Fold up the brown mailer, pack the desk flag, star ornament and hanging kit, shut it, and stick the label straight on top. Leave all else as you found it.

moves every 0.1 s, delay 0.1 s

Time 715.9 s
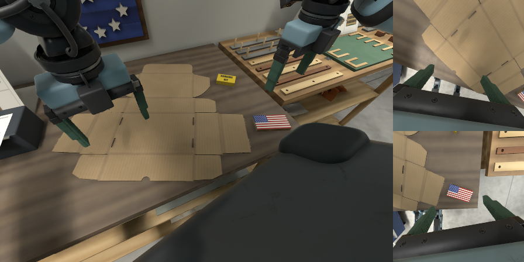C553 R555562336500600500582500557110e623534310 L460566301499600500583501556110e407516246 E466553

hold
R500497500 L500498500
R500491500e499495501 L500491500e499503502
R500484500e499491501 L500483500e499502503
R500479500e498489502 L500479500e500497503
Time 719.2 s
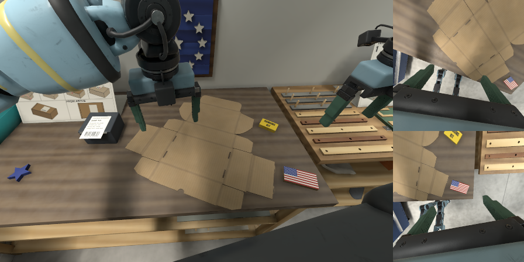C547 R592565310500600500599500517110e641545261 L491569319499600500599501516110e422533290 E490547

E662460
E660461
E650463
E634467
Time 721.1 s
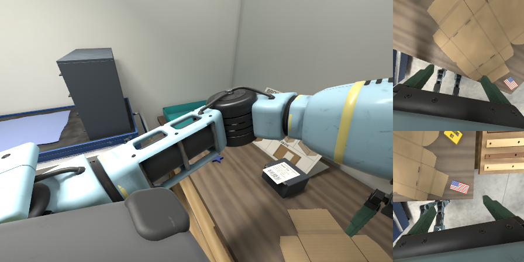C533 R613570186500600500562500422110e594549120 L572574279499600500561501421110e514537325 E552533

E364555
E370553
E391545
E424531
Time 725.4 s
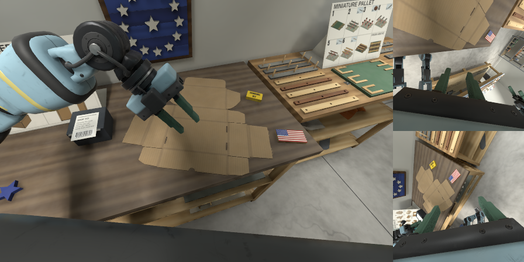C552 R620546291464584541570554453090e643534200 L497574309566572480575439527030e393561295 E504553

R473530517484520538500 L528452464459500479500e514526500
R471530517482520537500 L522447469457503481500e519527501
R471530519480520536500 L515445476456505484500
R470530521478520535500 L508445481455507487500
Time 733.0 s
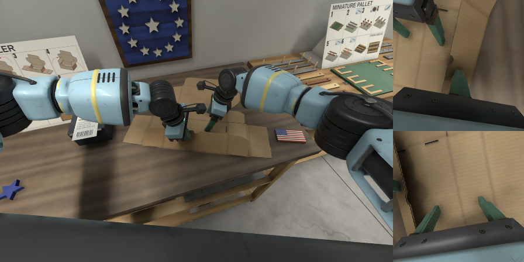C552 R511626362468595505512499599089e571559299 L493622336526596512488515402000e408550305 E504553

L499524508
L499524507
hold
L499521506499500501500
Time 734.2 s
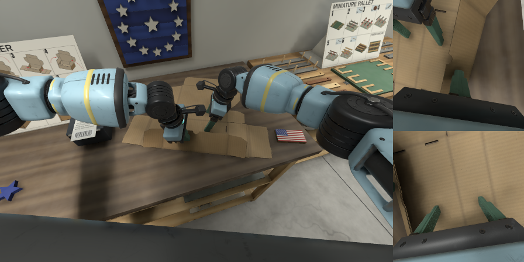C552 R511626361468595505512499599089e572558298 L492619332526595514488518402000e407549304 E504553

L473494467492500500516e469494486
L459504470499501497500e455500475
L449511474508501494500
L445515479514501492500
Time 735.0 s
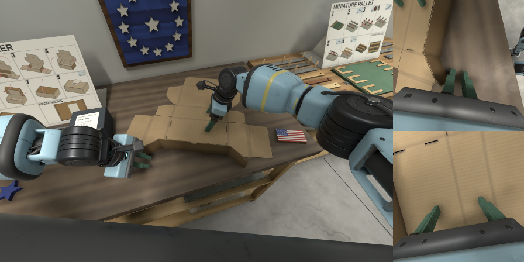C552 R511626362469595505512499599089e572558298 L460621311538588529490535407016e369551276 E504553

L501501502
hold
hold
L500502502
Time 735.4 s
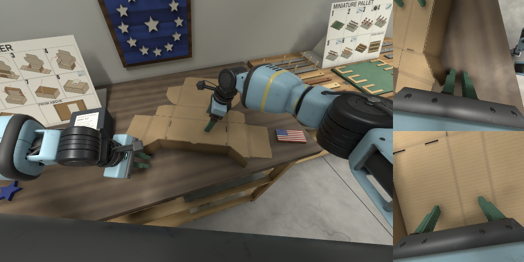C552 R511626361468595505512499599089e572558298 L460621311538588528489534407016e369551275 E504553

L500502503
hold
hold
hold
L521496504494500504484
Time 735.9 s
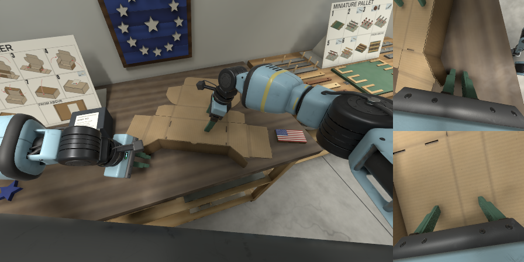C552 R511626361468595505512499599089e572558298 L460622312538588528489534407016e369551275 E504553

L543490506489499507500e545492551
L553487508489498508500e555489554
L550488509493498507500e554491543
L544491514503499503500e544497530
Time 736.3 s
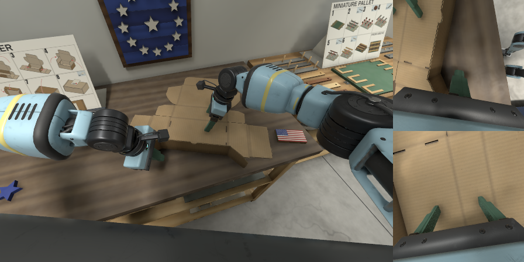C552 R510626361468595505512499599089e572558298 L474618313530594518489522403000e384548291 E504553

L535495520512500500500e533500519
L521498524511500499500
L509500528506500499500
L503507529501500499500
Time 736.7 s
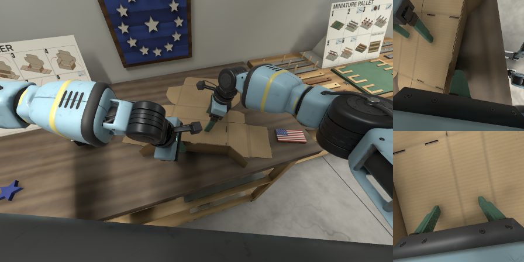C552 R511626361468595505512499599089e572558298 L490615321527592528489532406000e400547301 E504553

L503512528497500500500
L503517525493500501500
L502520521490500501500
L501520515490500501500
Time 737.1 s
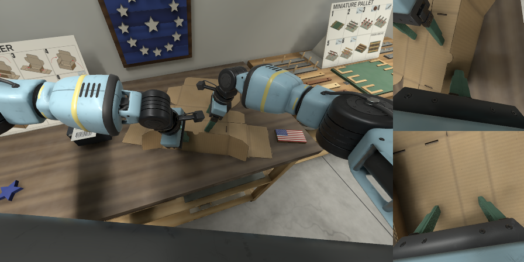C552 R511626362468595505512499599089e572558298 L491619332527593524489528405000e404549303 E504553

L500518510491500501500
L500517507494500501500e509505503
L499517506497500501500
L499515504
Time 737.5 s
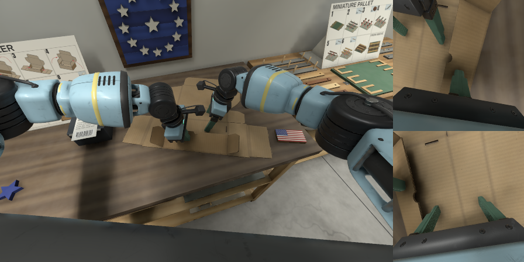C552 R511626362468595505512499599089e572558298 L492624336526596511488515402000e408552305 E504553

L499515504
L499515504
hold
hold
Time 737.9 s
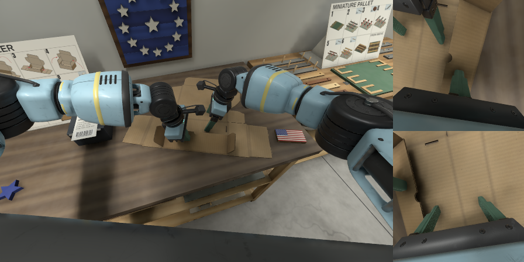C552 R511626362468595505512499599089e572559298 L492624337526596511488515402000e409552305 E504553

L499505501501499500500
L498494497503499500500
L498483487
L495478476
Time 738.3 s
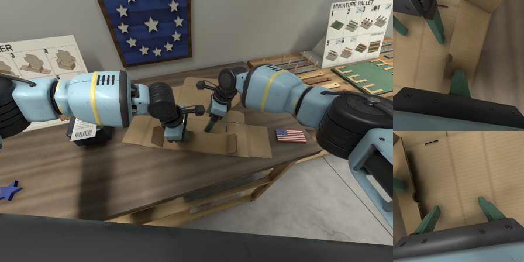C552 R510626361468595505512499599089e572558298 L492623335526596513489517402000e407550304 E504553

L485484469496501500500
L473494467493501500516e470492486
L459504470499501497500e455497475
L449511474508501494500
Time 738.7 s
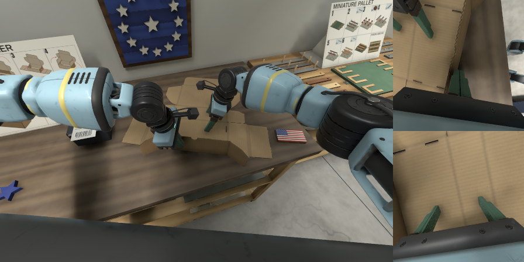C552 R511626361468595505512499599089e572558298 L485616323526596509488513402007e398546300 E504553

L443515478514501492500
L447515482516501492500
L468510489510501495500
L490504497
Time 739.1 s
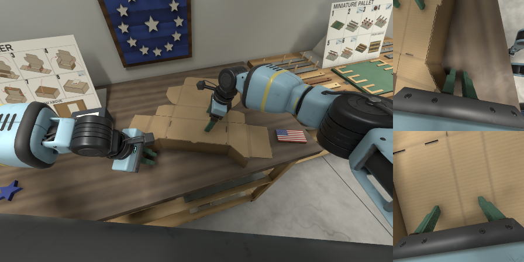C552 R511626361468595505512499599089e572558298 L462621312537589526489532406016e371550278 E504553

hold
hold
hold
hold
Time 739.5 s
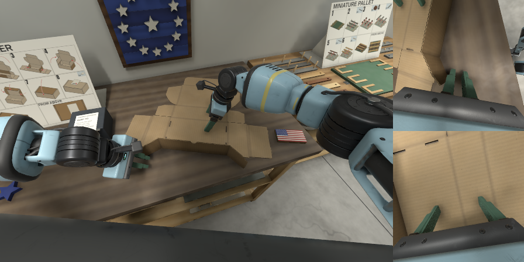C552 R510626361468595505512499599089e572558298 L460622311538588528489534407016e368551275 E504553

L494503519500500500503
L488505535500500500523
L492505536
L503504530499501500519e511497515
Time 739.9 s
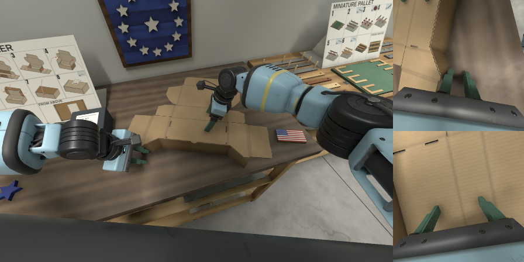C552 R511626362468595505512499599089e572558298 L457622318538588528489534407033e369550275 E504553

L510501522496500501500e516495520
L515499516492500501504
L521496512488500501500
L525492510486500502500
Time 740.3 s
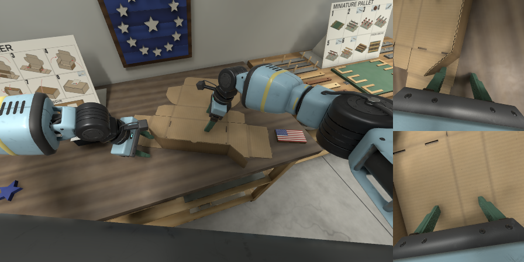C552 R511626361468595505512499599089e572558298 L460623328537590522488528405056e375549283 E504553

L527490505486500502500
L527490502487500501488
L523492499489500501500
R501513496499499499460 L518493498492500501475
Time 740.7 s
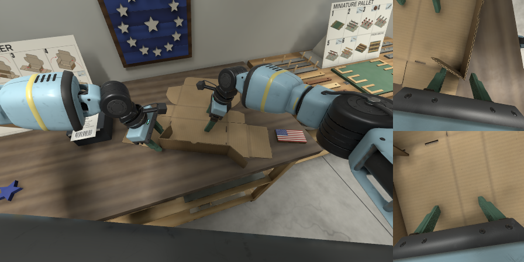C552 R511626361468595505512499599089e572558298 L471619330535594503488508401048e387547293 E504553

R503493493499499499460 L512496497496500500500
R506470489499500499460e521478500 L507500496499500500470e504497503
R507449486500500500460e528467499 L503500496e501496500
R509448479501500500462e532468495 L501500496
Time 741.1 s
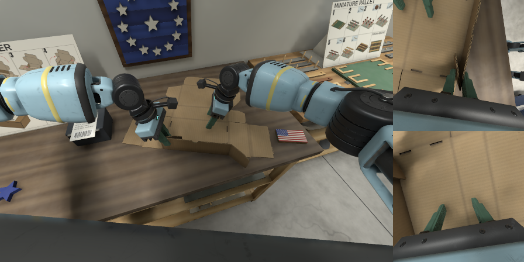C553 R512620358469595504512500599054e577554297 L477617328534594496488500401009e392546296 E504553

R512461469502500501500e540475490 L500502497
R515476459503500501500e545481485 L500504499
R518488451503500501500e547488480
R518493447503500501500e543490478
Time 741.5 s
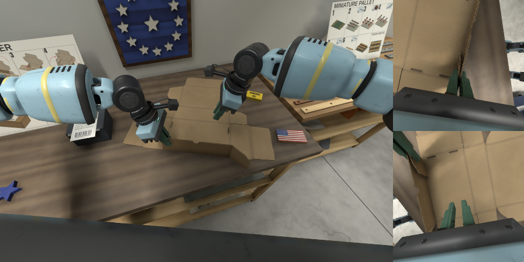C552 R517603345469595507512496599016e594542293 L477617327534594497488501401006e392545296 E504553

R518497445504500501500e540492476
R518499445504500500500e539495474
R518502447505500500500e535498474
R517508450506499500500e530502475
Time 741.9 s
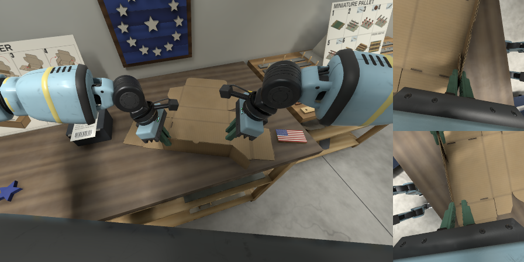C552 R525601322468594514512490599016e612539282 L477617327534594497488501401006e392546296 E504553

R513521465508499500500e519512482
R508533482511500499500e511520490
R504539491512500499500e505526495
R504538497511500499503e502527496
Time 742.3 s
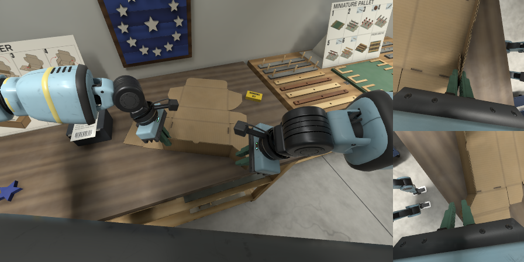C552 R531610306469591526512476596016e621543274 L477617327534594497488501401006e392546296 E504553

R511526511507500499500
R518513526503500499523
R515506530
R507503528499500500519
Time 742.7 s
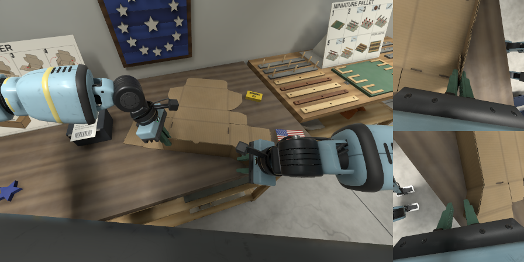C552 R535621311470588536511466593033e623550272 L477617327534594497488501401006e392546296 E504553

R497500522496500500500 L499502500
R490498519493500501504
R483496516489500501500
R479493514486500502500 L500502499499502500500
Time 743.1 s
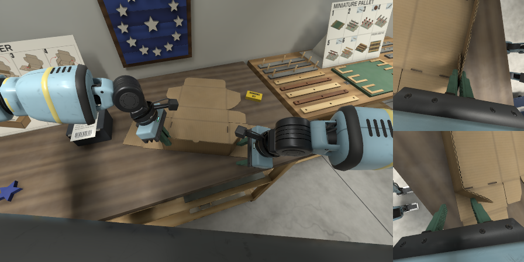C552 R535622321469590531511471595055e619548276 L477617327534594497490501401006e392546296 E504553

R475490510486500502500e473491522
R474490506486500502488 L500502500
R476490503489500501500
R481492502492500501467
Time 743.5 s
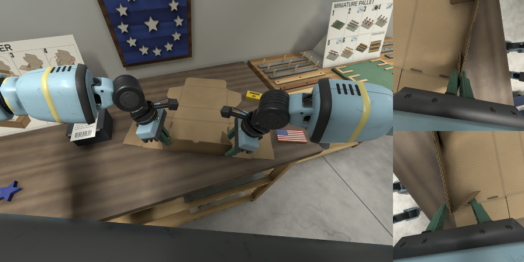C552 R525617325467594511512492599056e609545285 L477617327534594496489500401006e392546296 E504553

R487496499496500501500
R491498498499500501470
R495499497
R498500499
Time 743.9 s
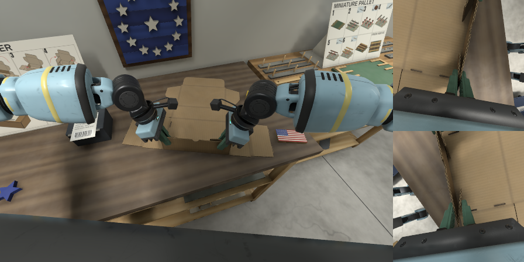C552 R519615324466594503512501599009e604545288 L477617328534594497490500400006e392546296 E504553

hold
R499502500 L502502497
hold
R499501500500500500514 L502502497500502499516
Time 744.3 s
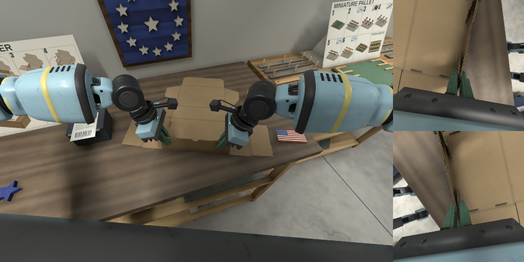C552 R519615324466594504512500599008e604545288 L476617328534594497490500400006e392546296 E504553

R499501502 L502501499
R500500504500500500522 L501500502499502500531
R504500506 L498499507
R509500507500500500509 L494499509500501500510
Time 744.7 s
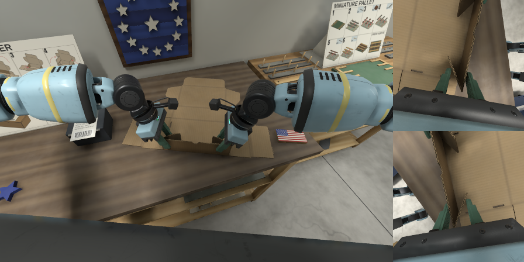C552 R518615325466594504512500599037e603545288 L477617328534594496488500401037e392546296 E504553

R515500506 L487500509
R522500503500500500495e515498491 L480500508
R537500501500503500500e527496482 L464500510500497500500
R550499502499507500500e533497476 L451499513500492501460
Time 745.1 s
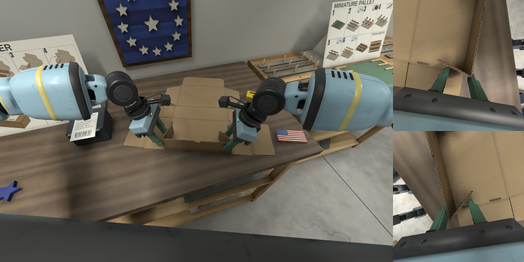C552 R527615327466594504513500599040e607545286 L470617332534594496488500401045e390546295 E504553

R540497515498517499500e518496486 L459498519499483502460
R521496530497527498500e499494501 L476498526497473502465
R505496538497532497500 L489498531497468503500
R496498538497533496500 L494500531497467504500e512493510
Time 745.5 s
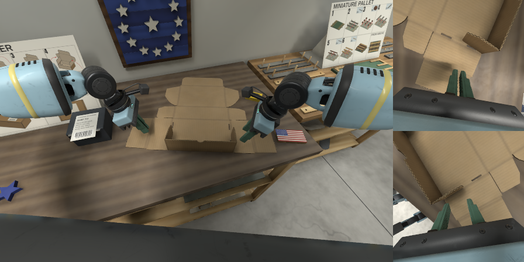C552 R541614336470595511542503591040e614543280 L455616342532595504520497402000e382545289 E504553

R489498535498533497500 L497499530498467504500
R484501532498533497500 L498500530498467503500
R478504531497533497500 L498502529498467503500
R474505530497533497500e453499521 L498504529498467504500
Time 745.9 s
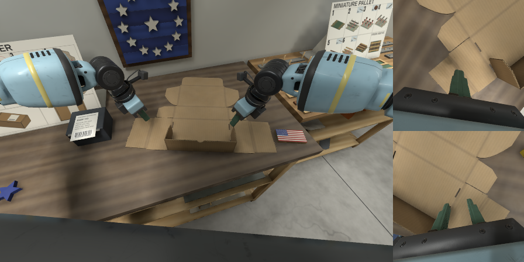C552 R535614351482597518581504559040e602542289 L453616355522597513565496424000e388543294 E504553

R472505529498533497500e448500519 L499505529498467504500e527497516
R472504528498532497500e444504516 L500505529498468503500e529499516
R475505525497530497500e443508512 L500505527498470503500e529502513
R478505523498527497500 L499507523498473503500e528504512
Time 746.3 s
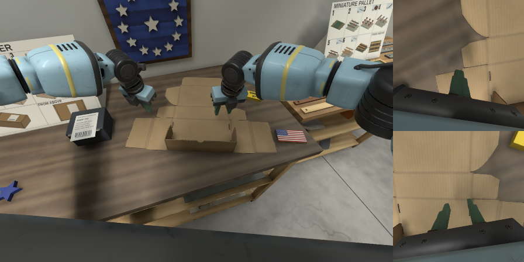C552 R523615364495598519599502514040e579543297 L453618368509598517593498464000e400542301 E504553

R481503518499522498500 L500504519499479502500
R490502508499511499500 L500502509500489501500
R498501502
R500500500501500500500
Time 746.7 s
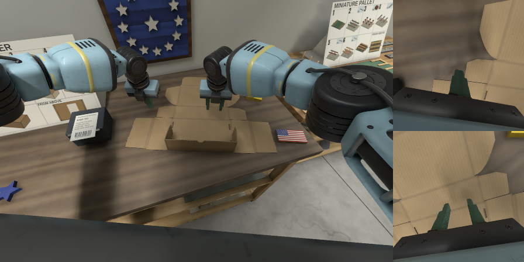C552 R518617370502599517599500488040e560547299 L453620374502598517599500488000e409544304 E504553

R500500500 L500500501500500500500
hold
hold
hold
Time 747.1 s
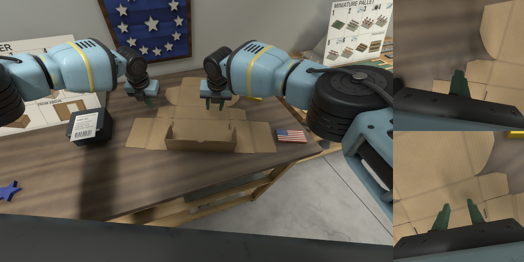C552 R517617370502598517599500488040e560547299 L453620374502598517599500488000e409544304 E504553

hold
R499500500 L501499499
L501499498
hold
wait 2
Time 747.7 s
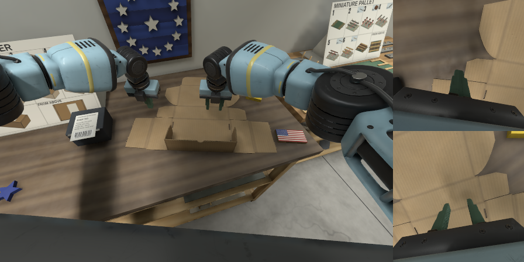C552 R517617370502598517599500488040e560547299 L453619374502598517599500488000e409544304 E504553

R501500499
R502500496 L502500498500501500500 B502498503
R503500493500501500500 L504500496 B506497506
R505500491500502500500 L505500495500502500500 B509496509
R506501491500502500500 L506501495 B510495510
